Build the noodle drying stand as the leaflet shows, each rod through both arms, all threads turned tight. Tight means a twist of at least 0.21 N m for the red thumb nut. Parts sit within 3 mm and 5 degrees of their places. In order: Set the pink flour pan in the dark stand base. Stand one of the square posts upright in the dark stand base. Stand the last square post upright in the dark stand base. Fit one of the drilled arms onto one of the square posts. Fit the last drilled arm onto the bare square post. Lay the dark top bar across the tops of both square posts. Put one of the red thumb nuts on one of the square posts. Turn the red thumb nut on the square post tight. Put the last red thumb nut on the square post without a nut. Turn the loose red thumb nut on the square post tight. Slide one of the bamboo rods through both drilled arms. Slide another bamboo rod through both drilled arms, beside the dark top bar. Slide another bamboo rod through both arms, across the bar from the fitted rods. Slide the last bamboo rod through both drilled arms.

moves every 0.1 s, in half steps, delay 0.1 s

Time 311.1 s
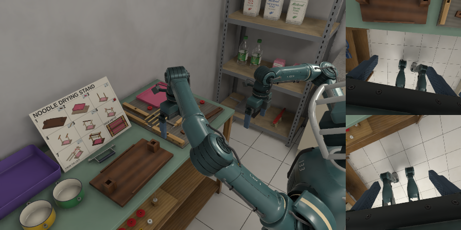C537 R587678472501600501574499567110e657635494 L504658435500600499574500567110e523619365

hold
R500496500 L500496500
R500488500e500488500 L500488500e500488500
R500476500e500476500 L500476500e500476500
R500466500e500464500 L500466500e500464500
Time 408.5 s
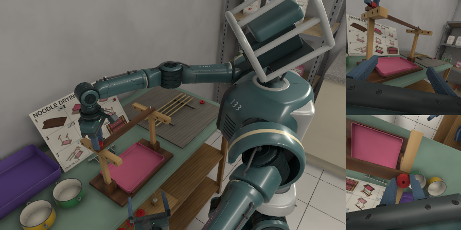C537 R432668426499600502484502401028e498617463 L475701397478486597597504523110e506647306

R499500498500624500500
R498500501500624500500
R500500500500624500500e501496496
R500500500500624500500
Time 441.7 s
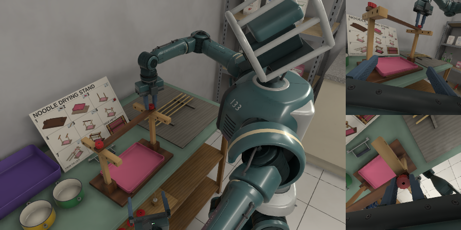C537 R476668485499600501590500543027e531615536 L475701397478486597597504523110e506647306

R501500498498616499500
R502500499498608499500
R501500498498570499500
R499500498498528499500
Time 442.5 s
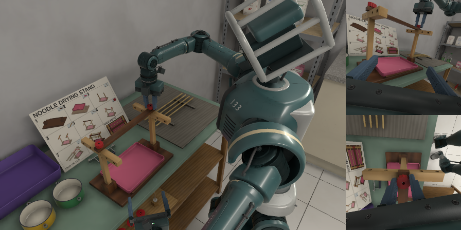C537 R476668484499600501594501465027e531615536 L475701397478486597597504523110e506647306

R502500499499378498500
R499500502500376500500
R498500501499376498500e498502499
R498500501499376498500
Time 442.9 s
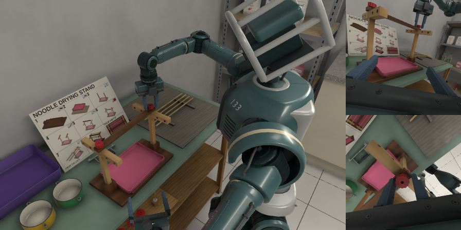C537 R476669484500600501588500548037e531615536 L475701397478486597597504523110e506647306

R500498500500376500500
R500500500500376500500e500500500
R501500502500376500500
R498500501500376500500
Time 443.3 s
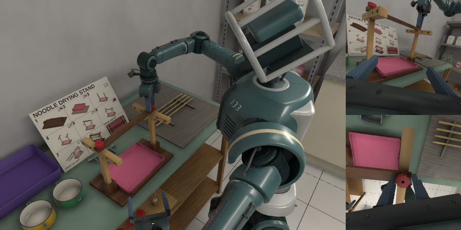C537 R476668484501600501518499598037e531616536 L475701397478486597597504523110e506647306

R500500500500376500500
R500500500500376500500e500500500
R500500500500376500500
R498498501500376500500
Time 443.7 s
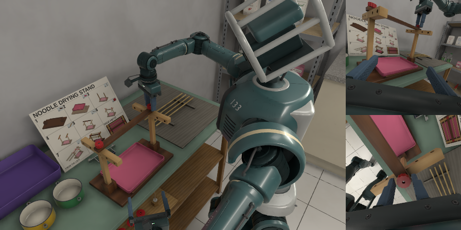C537 R476668484500600501435499576037e531617536 L475701397478486597597504523110e506647306

R500500500500376500500e500502500
R499500498501376502500
R499500498501376502500
R500500500500376500500e500502500
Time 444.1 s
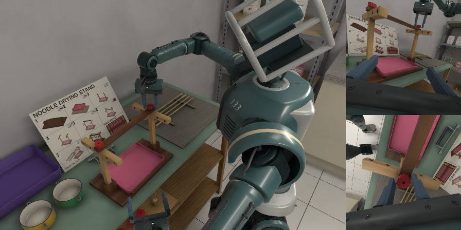C537 R476668484499600501400499497037e531617536 L475701397478486597597504523110e506647306

R500500500502378499500
R502500499500378500500
R502500499500376500500e502500501
R500500500500376500500
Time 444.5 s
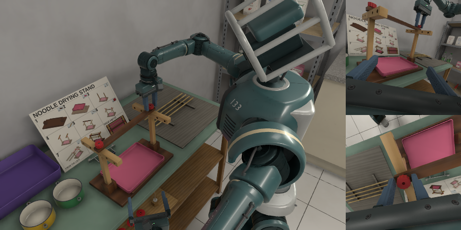C537 R476668484499600501439500421037e531618536 L475701397478486597597504523110e505647306

R500498500500376500500
R502500499500392500463
R500500500500474500500e502494501
R500500500500564500500
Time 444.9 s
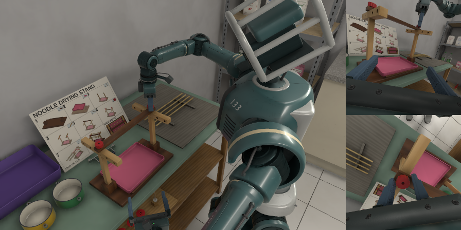C537 R476668484500600500513500401033e531618536 L475701397478486597597504523110e506647306

R498500501500614500500
R498500501500624500500
R500500500500624500500
R500500500500624500500e500496500
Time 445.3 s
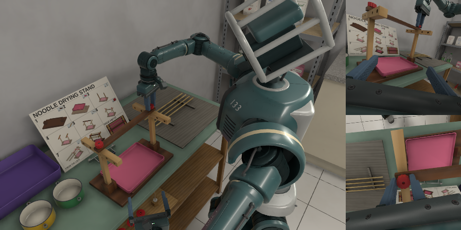C537 R476668484499600501439500421029e531618536 L475701397478486597597504523110e506647306

R500500500500624500500
R500500500500624500500
R500500500500624500500e500494500
R500500500500624500500
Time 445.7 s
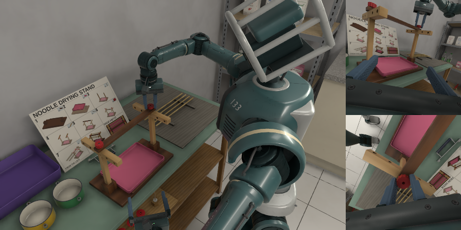C537 R476668484499600501400499497029e531617536 L475701397478486597597504523110e506647306

R501500502499624498500
R501500502499624498500e500498500
R502500499499624498500
R502500499500624500500
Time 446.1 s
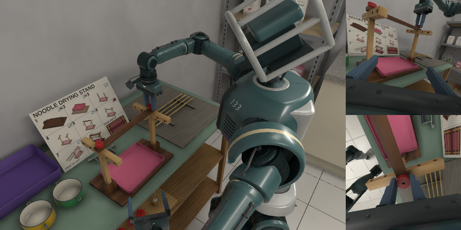C537 R476668485500600502435498576029e531617536 L475701397478486597597504523110e505647306

R502500499498624501500e499492498
R502500499498624501500
R502500499498624501500
R502500499498624501500
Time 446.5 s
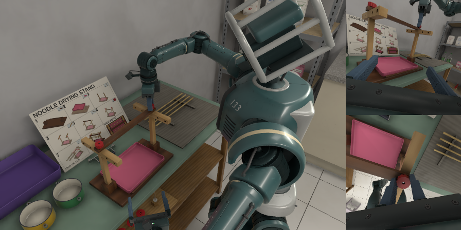C537 R476668485500600502518498598029e531615536 L475701397478486597597504523110e506647306

R499500498498624499500e500496500
R499500498498624501500
R499500498498624501500
R502500499498626501500
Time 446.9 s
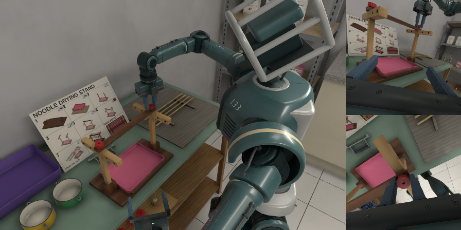C537 R476668484500600501588499548029e531615536 L475701397478486597597504523110e505647306

R499500498500626500500e502494501
R499500498500616500500
R499500498500574500500
R500500500500530500500
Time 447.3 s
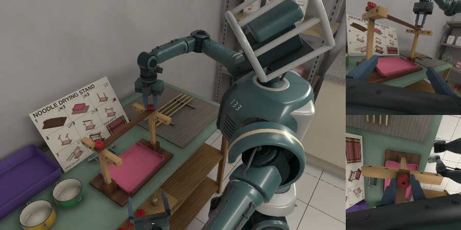C537 R476668484500600500594500467029e531614536 L475701397478486597597504523110e506647306

hold
hold
R500500500500450500510
R500500500500400500508e500500500
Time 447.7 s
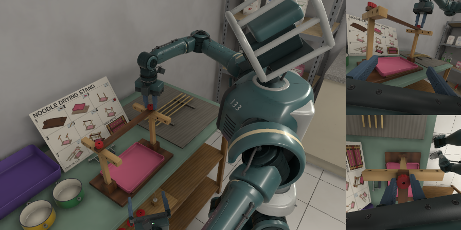C537 R476668484500600500593500464029e531615536 L475701397478486597597504523110e506647306

R499500502500378500500
R499500502500376500500
R500500500500376500500e500500500
R500500500500376500500
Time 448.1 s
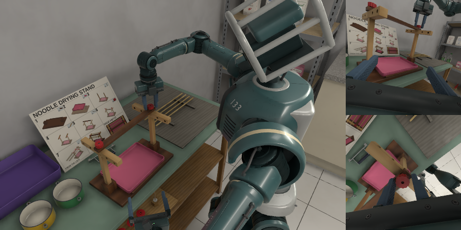C537 R476668484500600501588499548037e531615536 L475701397478486597597504523110e506647306

R500500500500376500500
R500500500500376500500
R498500501500376500500e500498500
R498500501500376500500
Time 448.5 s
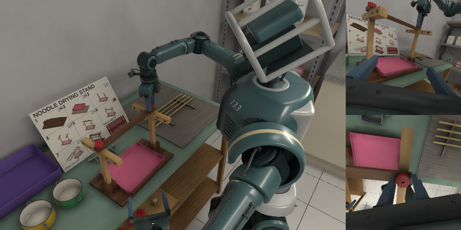C537 R476668484500600501518499598037e531616536 L475701397478486597597504523110e506647306

R500500500500376500500
R500500500500376500500
R500500500500376500500e500498500
R500500500500376500500
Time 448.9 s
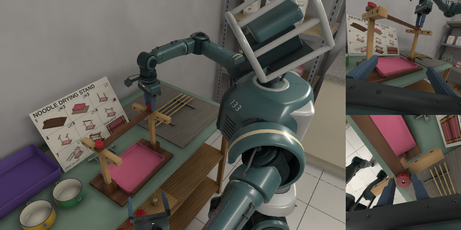C537 R476668484500600501435500576037e531617536 L475701397478486597597504523110e506647306

R500500500500376500500
R500502500500376500500
R500500500501376502500e500502500
R499500498501376502500
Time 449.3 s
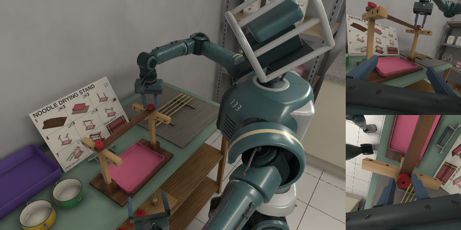C537 R476668484500600501400500497037e530617536 L475701397478486597597504523110e506647306

R500500500500376500500
R500500500502376499500e500500500
R500500500500376500500
R502498499500376500500
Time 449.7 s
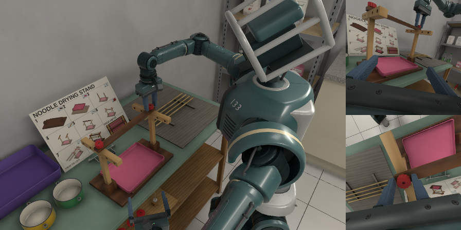C537 R476668484499600501440501420037e531618536 L475701397478486597597504523110e505647306

R502500499500378500500e502498501
R500500500500394500463
R500500500500474500500
R500500500500564500500
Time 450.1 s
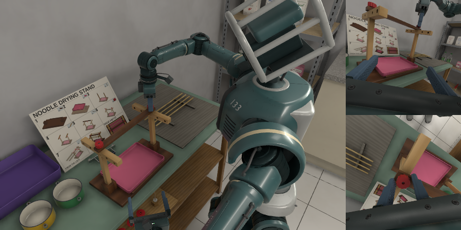C537 R476668484500600501513501401037e531617536 L475701397478486597597504523110e506647306

R500500500500614500500
R498500501500624500500e500494500
R498500501500624500500
R500500500500624500500
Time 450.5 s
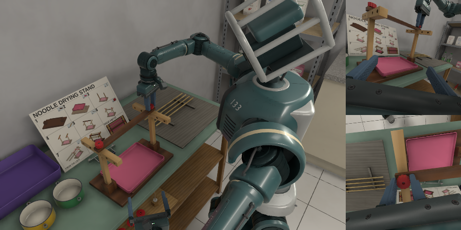C537 R476668484500600501439501421029e531618536 L475701397478486597597504523110e506647306

R500500500500624500500
R500500500500624500500e502494501
R500500500500624500500
R500500500500624500500
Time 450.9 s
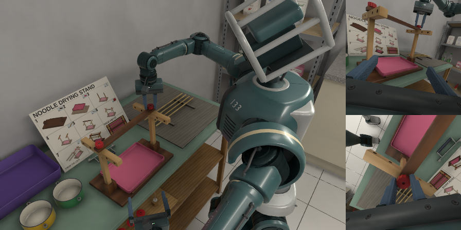C537 R476668484500600501400500497029e530617536 L475701397478486597597504523110e506647306

R501500502500624500500
R501500502500624500500e500496500
R501500502498624501500
R502500499498624501500
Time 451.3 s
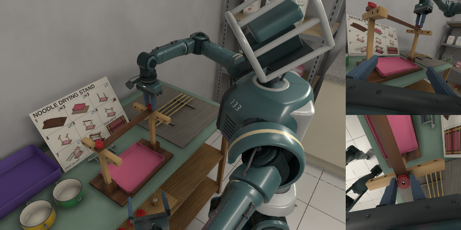C537 R476668484500600501435499576029e530617536 L475701397478486597597504523110e506647306

R502502499500624500500e502494501
R502502499499624498500
R500502500498624499500
R500502500498624501500
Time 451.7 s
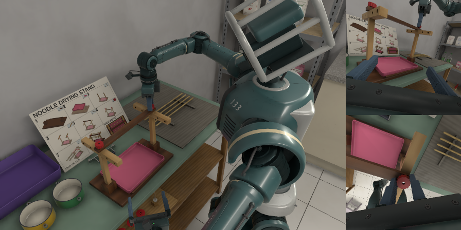C537 R476668485500600501518499598029e531616536 L475701397478486597597504523110e505647306

R501502498500624500500e502494501
R501502498500624500500
R499502498498624501500
R500502500498624501500
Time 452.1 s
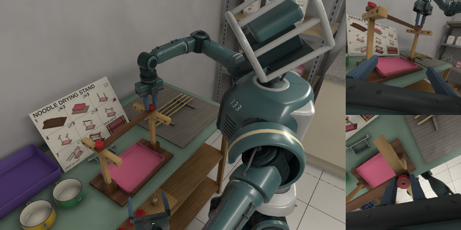C537 R476668484500600501588500548029e531615536 L475701397478486597597504523110e506647306

R500502500498624501500e505494503
R499502498500616500500
R499502498500574500500
R499502498500530500500
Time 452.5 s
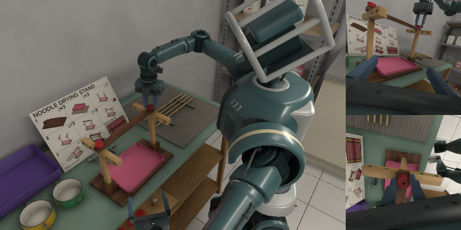C537 R476668484500600501594501467029e531614536 L475701397478486597597504523110e506647306

hold
hold
R500502500500450500510
R498502501500400500508
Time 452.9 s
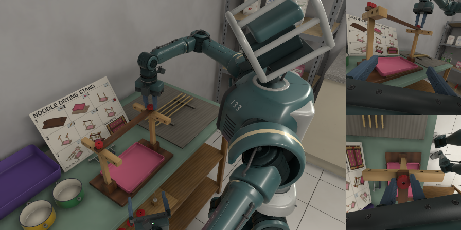C537 R476668484500600501593501464029e531614536 L475701397478486597597504523110e506647306

R498500501500376500500e500500500
R499498502500376500500
R501498502500376500500
R500500500500376500500
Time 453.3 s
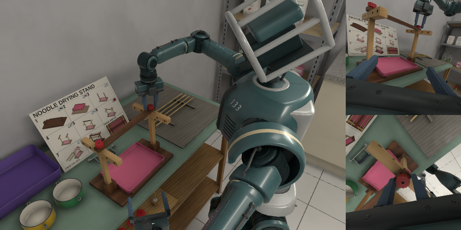C537 R476669484500600501588500548037e531615536 L475701397478486597597504523110e506647306

R500500500500376500500e500500500
R500500500500376500500
R498500501500376500500
R498502501500376500500
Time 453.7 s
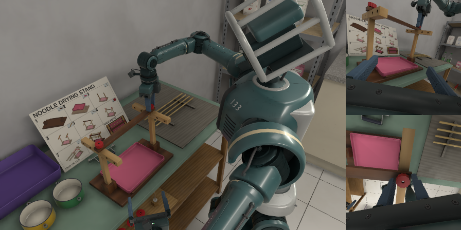C537 R476669484500600500518500598037e531616536 L475701397478486597597504523110e506647306

R500500500502376499500e500498500
R500500500502376499500
R499498498500376500500
R500500500500376500500e500500500
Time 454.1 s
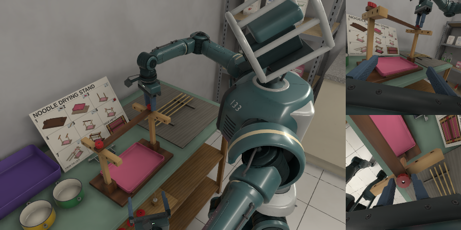C537 R476669484500600501435499576037e531616536 L475701397478486597597504523110e506647306

R500500500500376500500
R500500500500376500500
R500502500500376500500
R500500500500376500500e500500500
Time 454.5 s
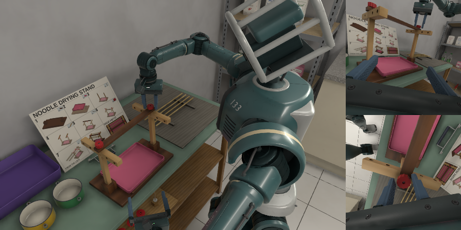C537 R476669484500600501400500497037e530617536 L475701397478486597597504523110e506647306

R500500500500376500500
R500500500500376500500
R500500500500376500500e500500500
R500500500501376502500
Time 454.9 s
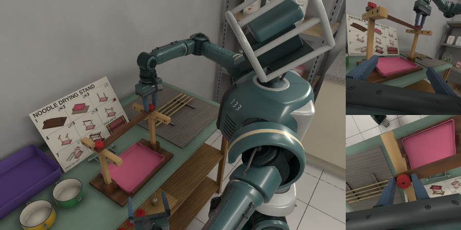C537 R476669484500600501440501420037e530618536 L475701397478486597597504523110e506647306

R500500500501376502500
R502502499500392500463
R500500500500476500500e502496501
R500500500500566500500
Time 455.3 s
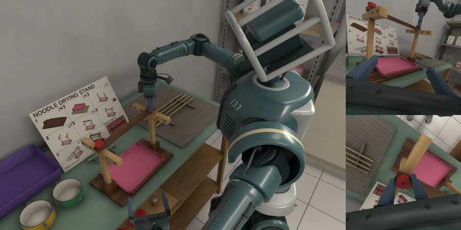C537 R476669484499600501513501401030e531618536 L475701397478486597597504523110e505647306

R500500500500614500500
R500500500500624500500
R500500500500624500500e500496500
R500500500500624500500
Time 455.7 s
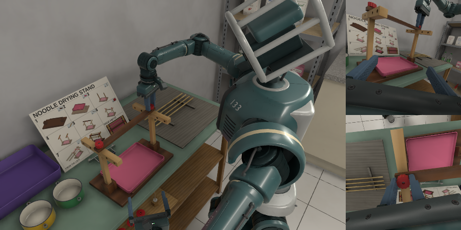C537 R476669484499600501439501421027e531618536 L475701397478486597597504523110e506647306

R500500500500624500500
R500500500498624501500e502494501
R500500500498624501500
R500500500498624501500
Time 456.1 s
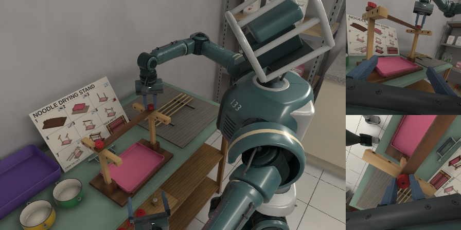C537 R476669485500600502400500497027e530617536 L475701397478486597597504523110e506647306

R500500500498624501500
R500500500498624501500e502496501
R500500500498624501500
R500500500498624501500
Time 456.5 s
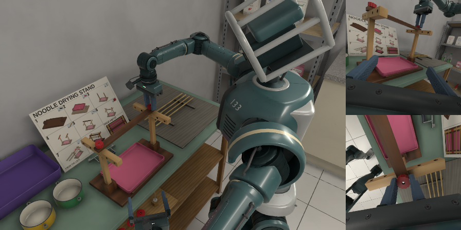C537 R476669485500600501435499576027e530617536 L475701397478486597597504523110e506647306

R500500500498624501500
R500500500498624501500e505494503
R500500500500624500500
R499500498500624500500
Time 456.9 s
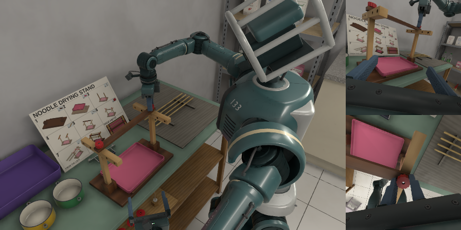C537 R476669485500600501518499598027e531616536 L475701397478486597597504523110e505647306

R499500498501624502500
R500500500501624502500e502496501
R500500500498624501500
R500500500498624501500
